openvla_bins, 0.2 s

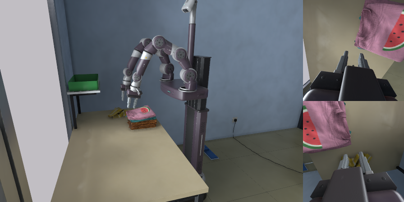R -215 -15 1523, -11 97 21, -94 -3 -34, 34. L -147 39 1355, -21 94 27, 92 10 37, 34. Base. Camera 639, 0 -95 -30

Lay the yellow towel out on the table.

128 128 128 128 128 128 94 128 128 128 128 128 128 92 129 129 125
